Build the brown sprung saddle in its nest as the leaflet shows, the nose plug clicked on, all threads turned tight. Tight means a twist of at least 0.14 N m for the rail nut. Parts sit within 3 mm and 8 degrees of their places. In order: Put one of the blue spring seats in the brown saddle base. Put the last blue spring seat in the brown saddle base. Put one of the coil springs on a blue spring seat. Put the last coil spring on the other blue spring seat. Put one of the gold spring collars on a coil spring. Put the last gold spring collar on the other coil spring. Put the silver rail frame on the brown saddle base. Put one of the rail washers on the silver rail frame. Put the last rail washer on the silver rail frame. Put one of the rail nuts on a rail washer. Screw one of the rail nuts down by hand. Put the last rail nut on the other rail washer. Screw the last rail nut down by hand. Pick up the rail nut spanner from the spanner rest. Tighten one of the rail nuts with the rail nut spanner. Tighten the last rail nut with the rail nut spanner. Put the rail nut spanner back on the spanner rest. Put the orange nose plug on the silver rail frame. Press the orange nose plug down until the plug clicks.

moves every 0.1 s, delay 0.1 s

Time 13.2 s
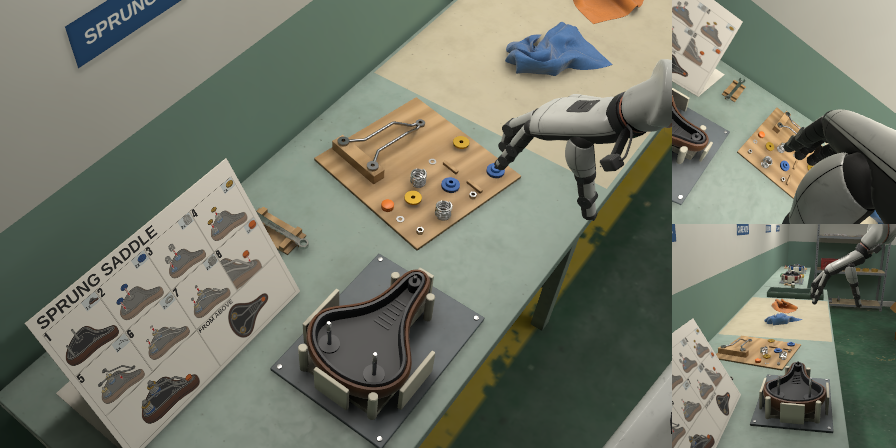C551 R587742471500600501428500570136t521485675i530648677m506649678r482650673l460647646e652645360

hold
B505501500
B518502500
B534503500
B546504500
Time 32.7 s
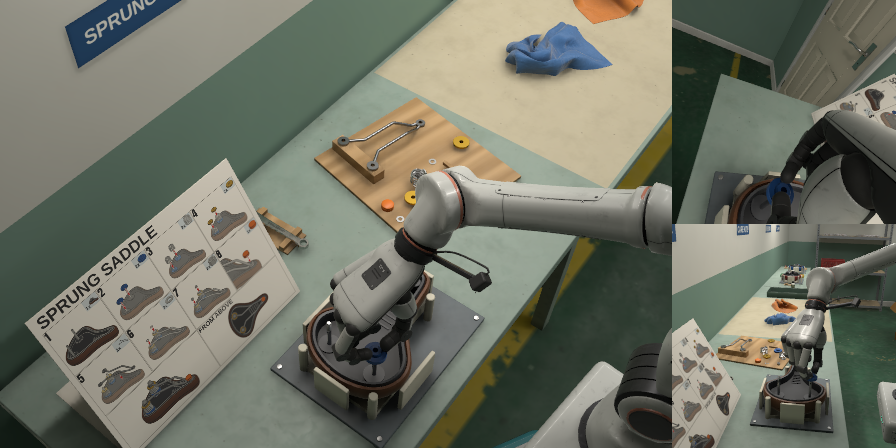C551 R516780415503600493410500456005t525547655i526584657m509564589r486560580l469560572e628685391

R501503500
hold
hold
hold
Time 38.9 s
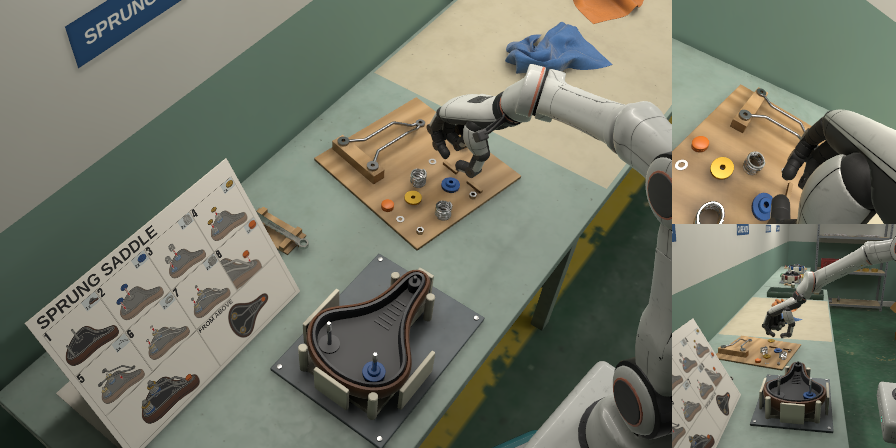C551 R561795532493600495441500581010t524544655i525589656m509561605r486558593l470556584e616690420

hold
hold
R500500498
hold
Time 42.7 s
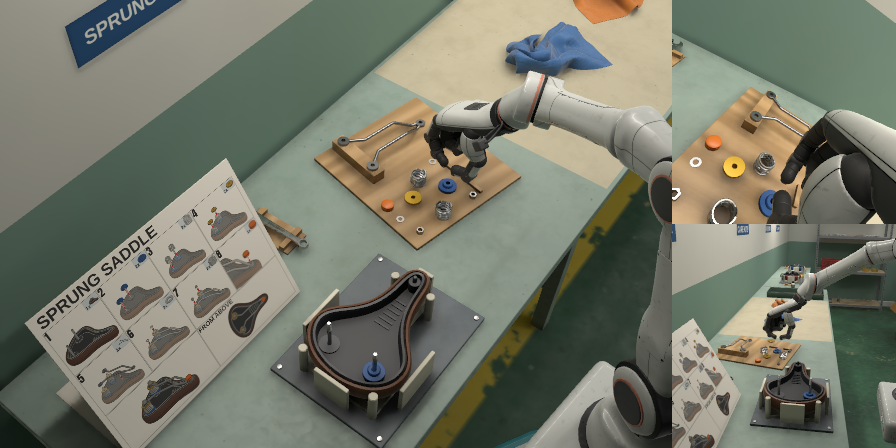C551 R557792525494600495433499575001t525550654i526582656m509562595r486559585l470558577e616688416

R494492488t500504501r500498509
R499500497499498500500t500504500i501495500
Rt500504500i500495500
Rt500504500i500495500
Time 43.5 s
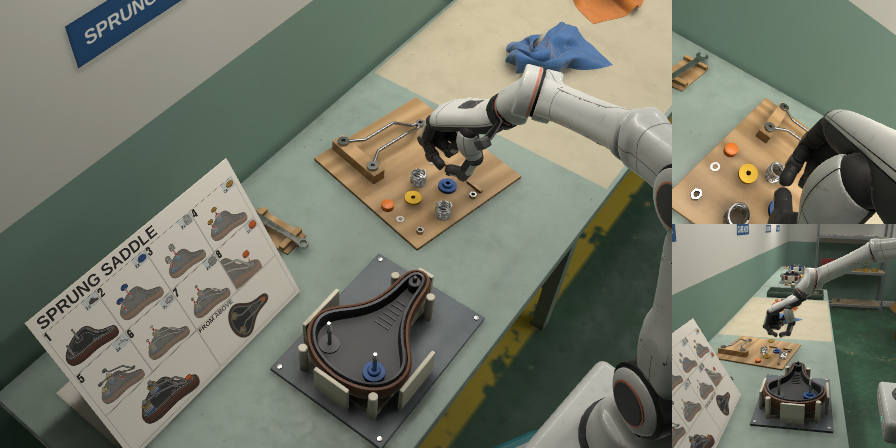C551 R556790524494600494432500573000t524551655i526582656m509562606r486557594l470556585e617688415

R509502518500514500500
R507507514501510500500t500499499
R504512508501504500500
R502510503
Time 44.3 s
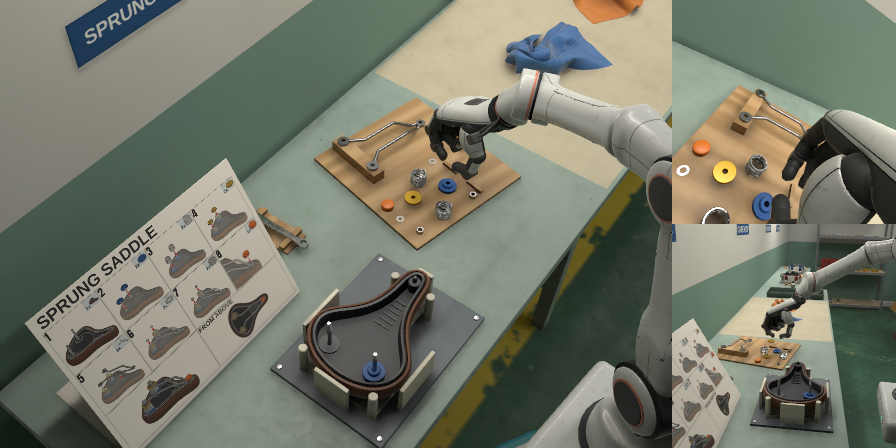C551 R559795531493600496444500583009t524545655i525588656m509562606r486557594l470556585e616689419

R501511499
R501518499
R500523500500501500500
R500523500
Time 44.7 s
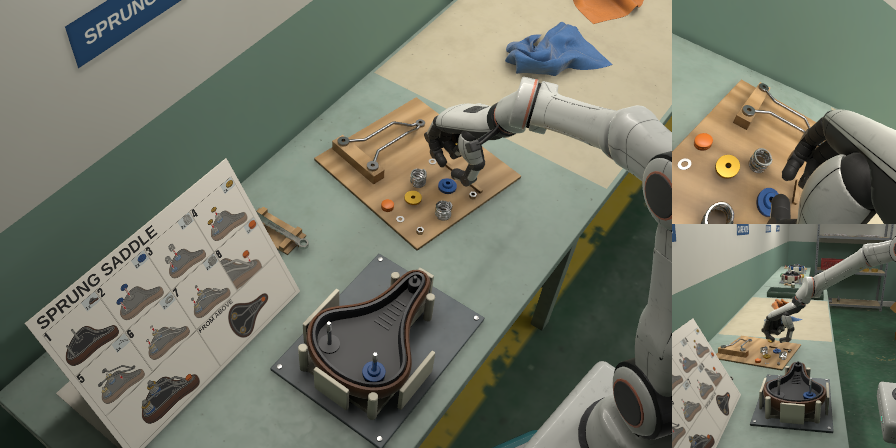C551 R560802531494600495444500583009t524545655i525588656m509562606r486557594l470556585e615690422

R500521499
R501515499
R501508499
R500503499
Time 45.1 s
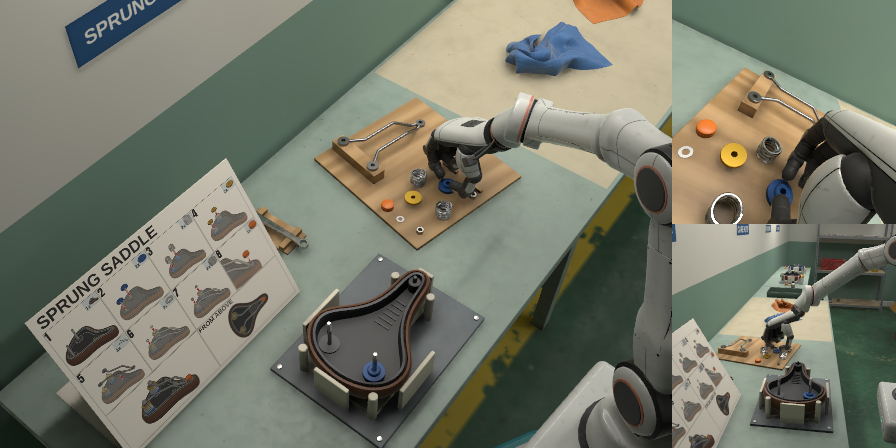C551 R560809531494600495444500583009t524545655i525588656m509562606r486557594l470556585e614691425

hold
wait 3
Rt500504500i500497500
Rt500506500i500495500
hold
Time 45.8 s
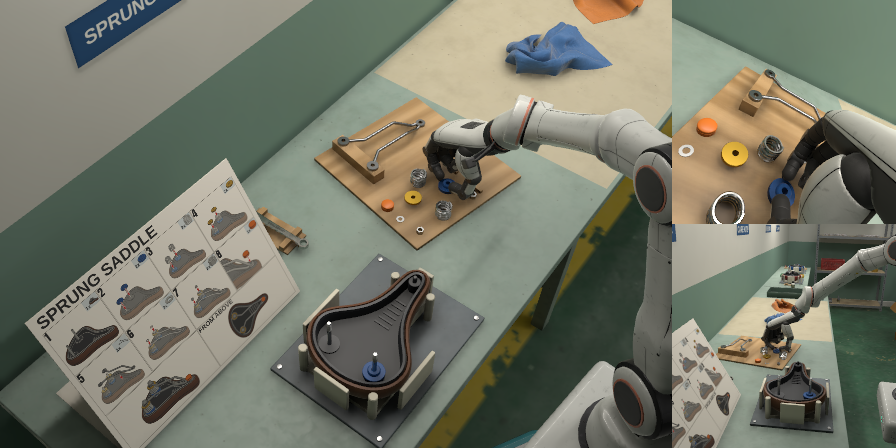C551 R559810531494600496444500583008t524545655i525588656m509562606r486557594l470556585e614692425

Rt500503500i501495500
Rt500500499i500498499m499500499r500500499
Rt501502497i501496497m500500495r500500496l500500497
Rt501503497l501500496
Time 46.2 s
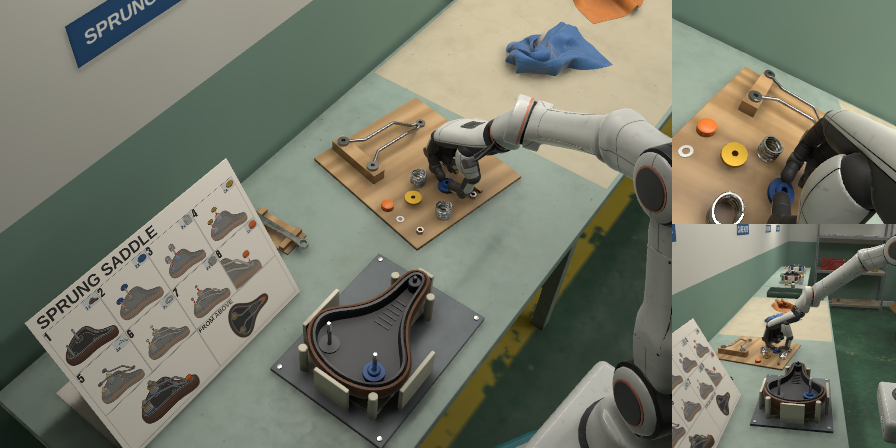C551 R559809531494600496444500583004t524548655i525585658m509562605r486557594l470556585e614692425

Rt501505498i501495498m500500495r500500496l501501496
Rm500500496r500500496l501501496
Rm500500496r500500496
Rt500505498m500500496r500501496l500501497
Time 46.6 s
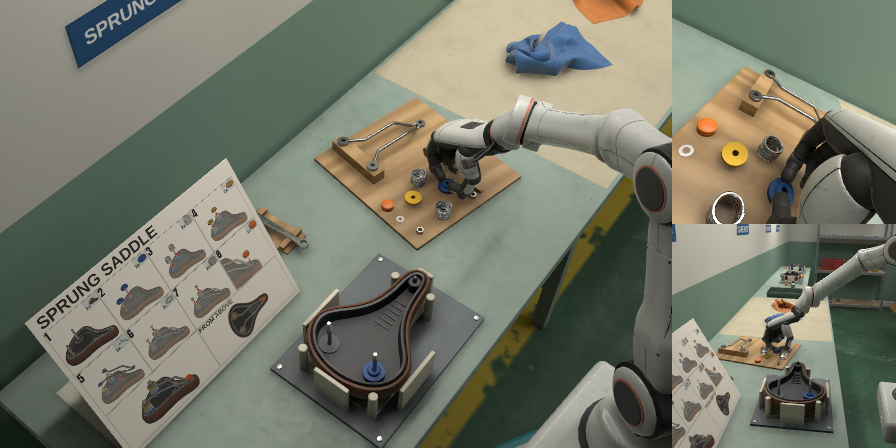C551 R559810531494600496445500583005t525547654i526584657m509562599r486557588l470557580e614692425

R501498500m500500496r500501496l500501497
R501492500m500500496r500501496l500501497
R500484499m500500496r499501496l500501497
R499473497500499500500m500501496l500501497
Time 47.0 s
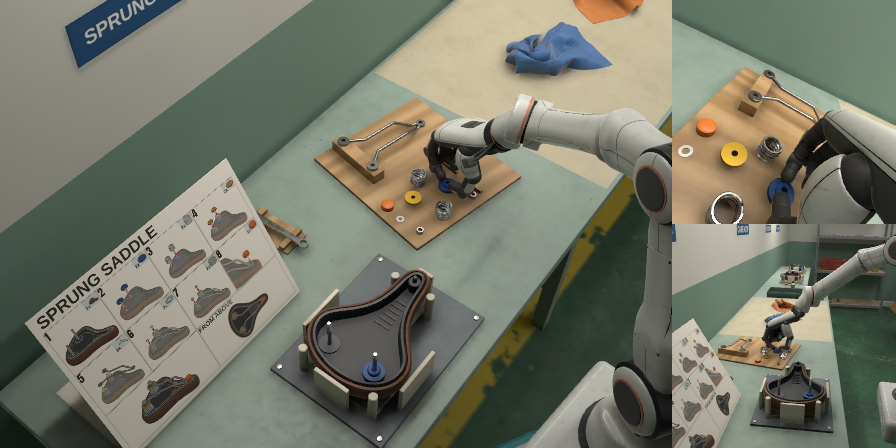C551 R560808531493600496444500583005t525547655i526584657m509562594r486558583l470558575e614691424

R497466493500497500500m500501497r499502498
R492464483500493500500
R486468474500488500500
R483477470500484500500r500502499
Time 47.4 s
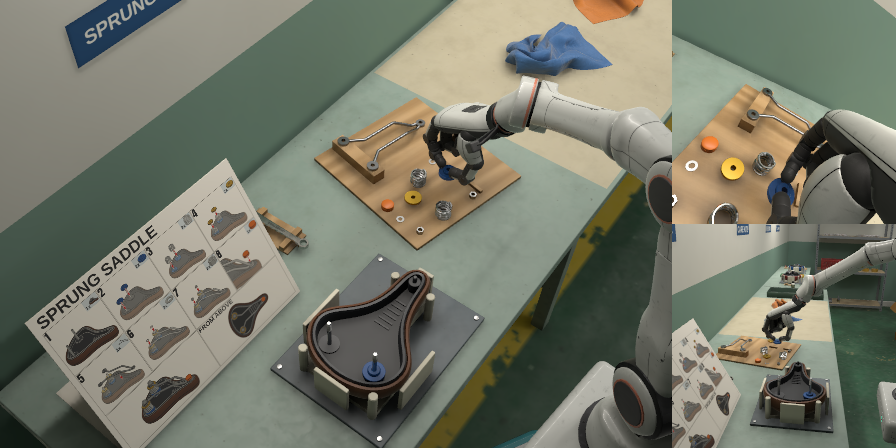C551 R557794526494600496438499579005t525547655i526584657m509563590r486559580l469559573e616688415

R483488470499482500500
R483493471498482500500
R483493471499481500500
R484494472499481501500
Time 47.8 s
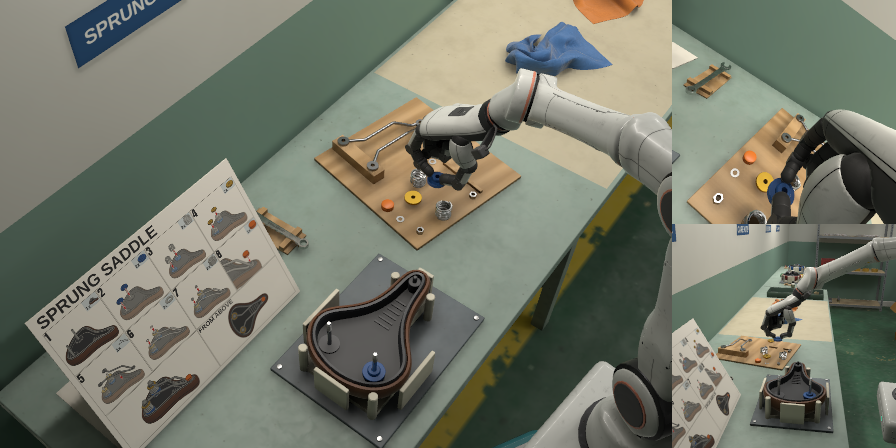C551 R550788515496600495422500563005t525547655i526584657m509563589r486561580l469559572e617687411

R484494472498482501500
R484493472498482501500
R484493471499481500500
R484494471499481500500
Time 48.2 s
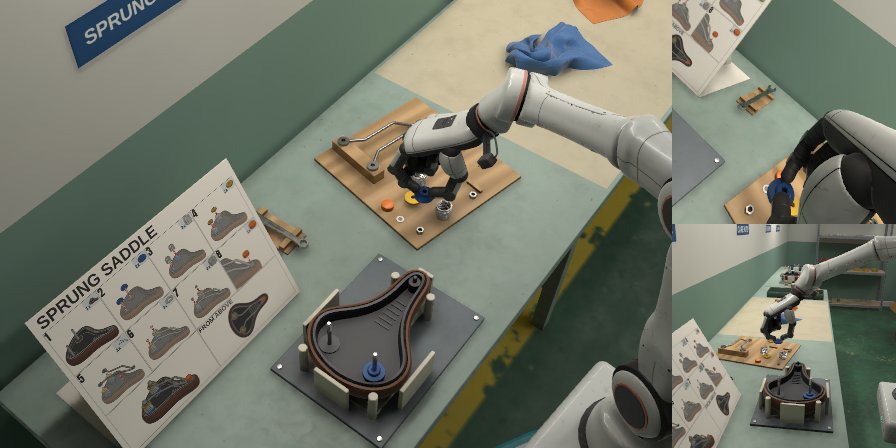C551 R543785503497600493408500539005t525547655i526584657m509563589r486561580l469559572e617687410

R483494471499482501500
R483493472499482501500
R484493472499482500500
R484494472498482500500
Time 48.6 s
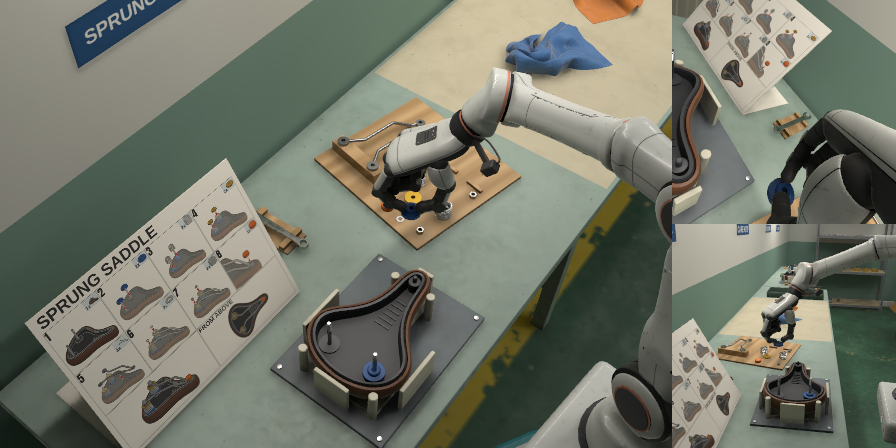C551 R534782489500600493400500509005t525547655i526584657m509563589r486561580l469559572e615687409

R484494471498481500500
R484493472499481501500
R484494472499482501500
R483494472499482500500
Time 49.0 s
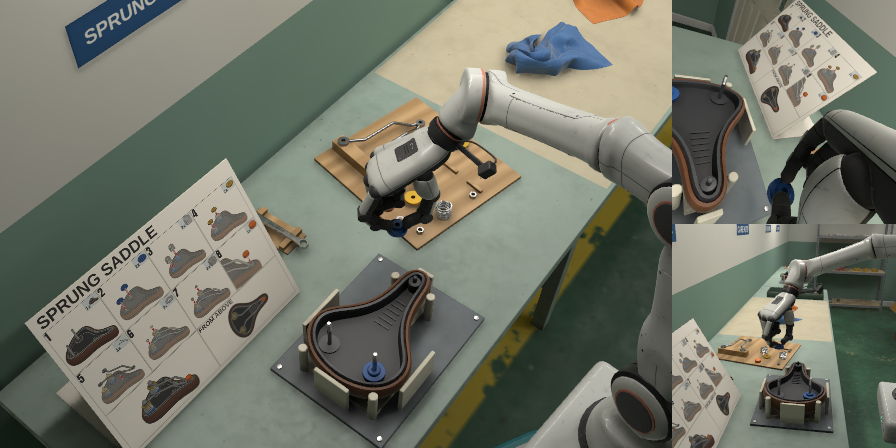C551 R527780477502600494402500481005t525547655i526584657m509563589r486561580l469559572e613687410

R483494471499482500500
R484493472499482500500
R485494472499482500500
R484494472498482500500
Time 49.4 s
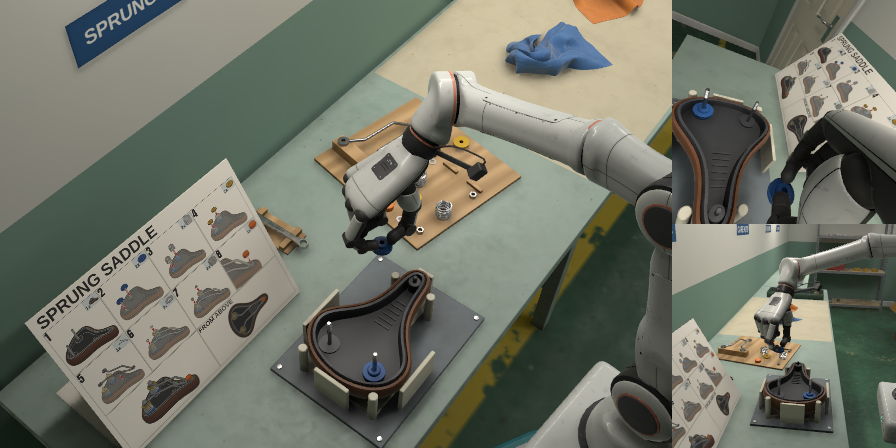C551 R520777464504600494411501454005t525547655i526584657m509563589r486561580l469559572e608688411

R483493472498482500500
R484493472499482500500
R485493472499482500500
R484493471499482500500
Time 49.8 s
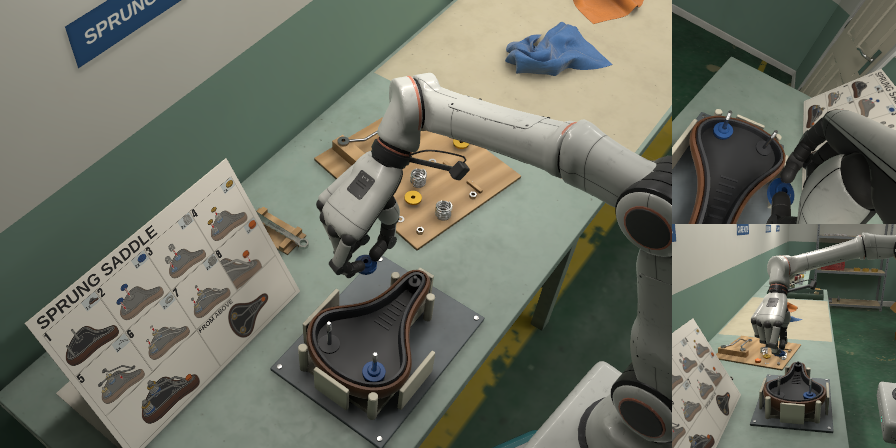C551 R512774452506600495427501432005t525547655i526584657m509563589r486561580l469559572e603690412

R483493470499482500500
R481493466499484500500
R479495463499486500500
R481503466499491500500
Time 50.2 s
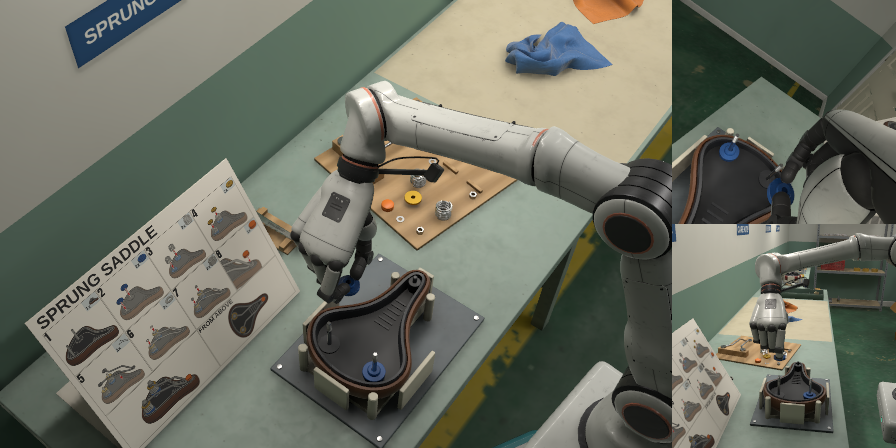C551 R504771438507600497447501415005t525547655i526584657m509563589r486561580l469559572e595692412

R486511475499496501500
R494514487
R499512496
R502507500
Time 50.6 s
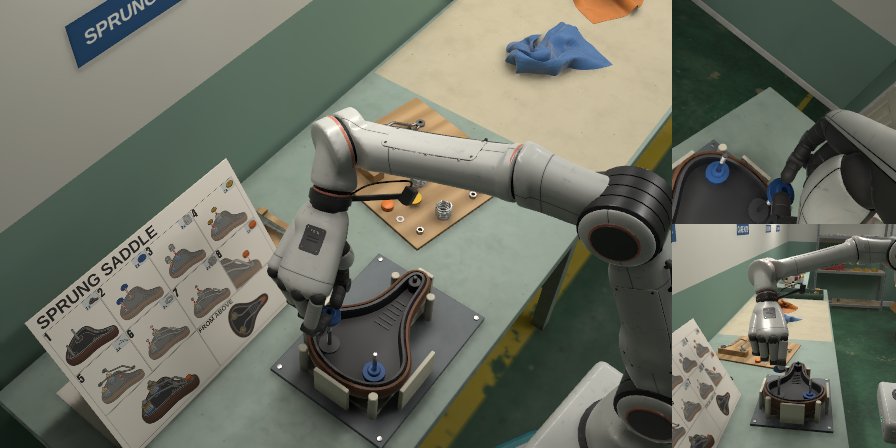C551 R498775429508600497453501412005t525547655i526584657m509563589r486561580l469559572e592693411

hold
hold
hold
hold
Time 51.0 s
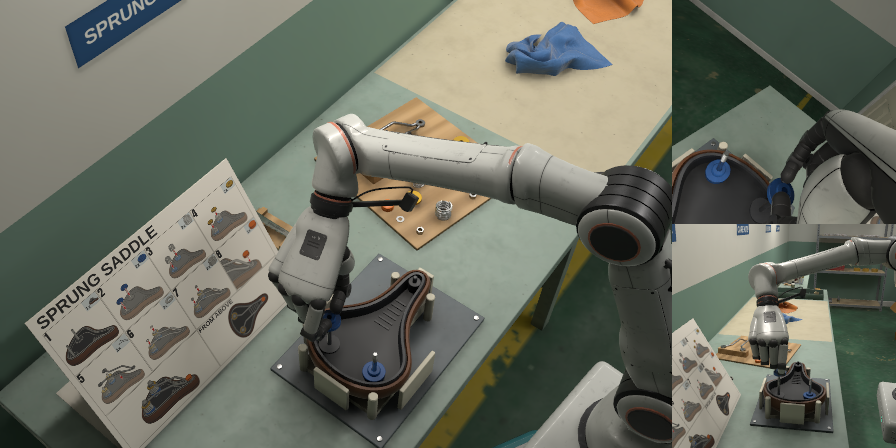C551 R498778429507600496452500412005t525547655i526584657m509563589r486561580l469559572e593693412

hold
R501499501
R502498501
R502498501
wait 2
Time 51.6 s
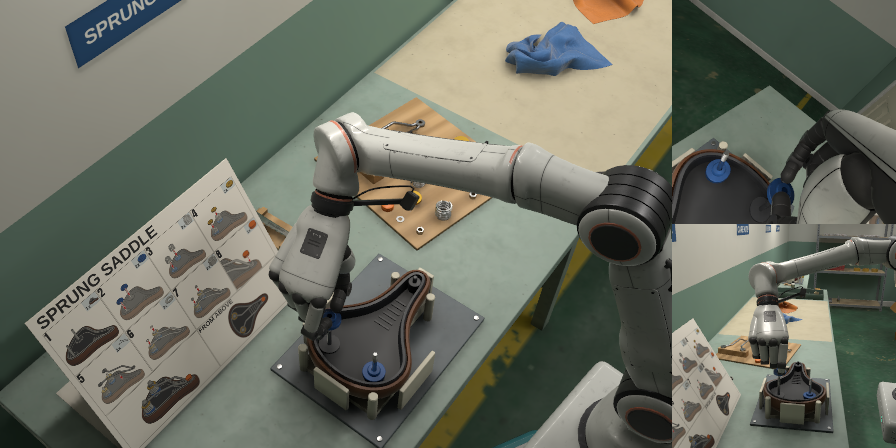C551 R498777429507600496452500412005t525547655i526584657m509563589r486561580l469559572e593693412

R501500500
R501501500
R500503501
R501503501
R501503500
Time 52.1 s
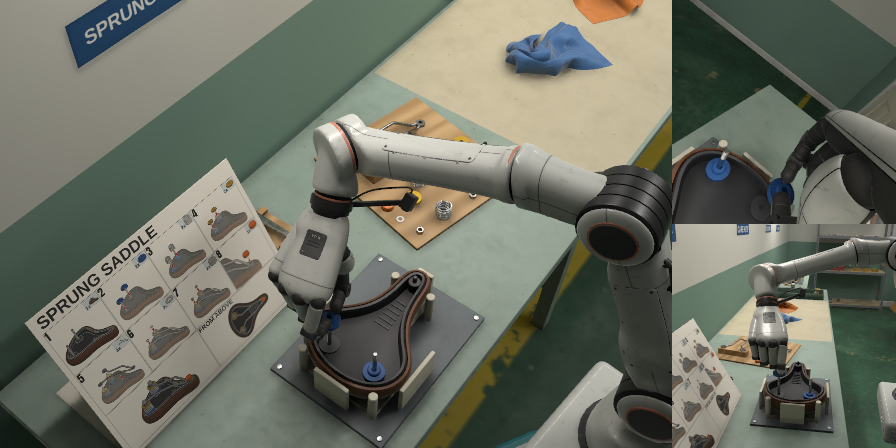C551 R498779430507600496452500412005t525547655i526584657m509563589r486561580l469559572e592693412

R501503500
R501504500
R502504500
R502503500
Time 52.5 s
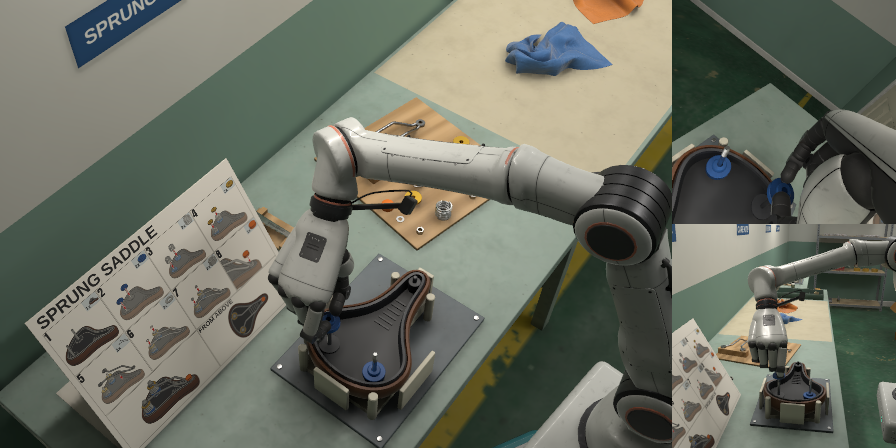C551 R498781430507600496452500412005t525547655i526584657m509563589r486561580l469559572e592693412

hold
hold
hold
R501504500
R501509500
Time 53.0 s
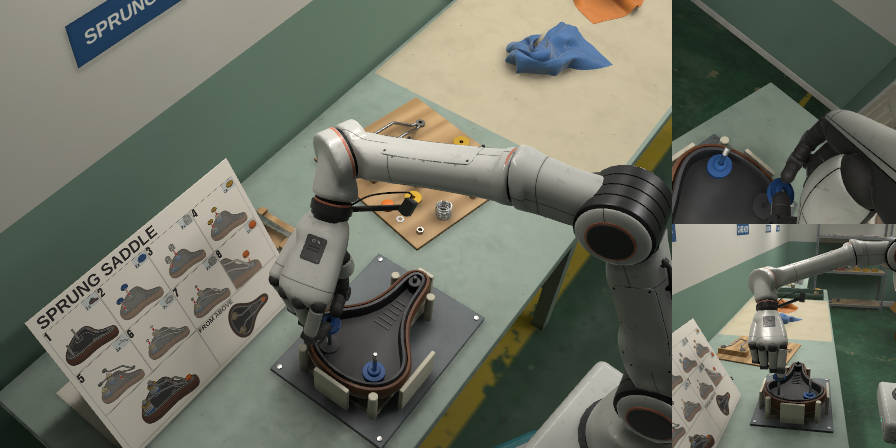C551 R498781430507600496452500412005t525547655i526584657m509563589r486561580l469559572e592693412

R502515500
R502519500
R501521500
R501519500
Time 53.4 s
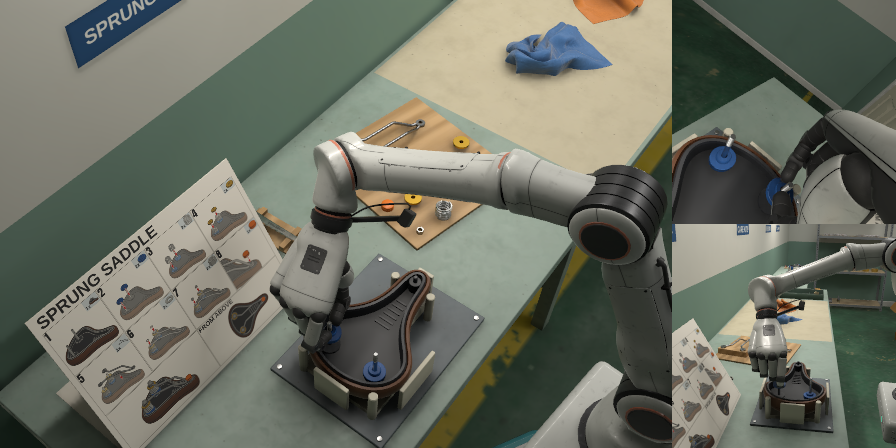C551 R498789430507600496452500412004t525548654i526584657m509563589r486561580l469559572e590694413

R501513500
R502509500
R502504500
hold
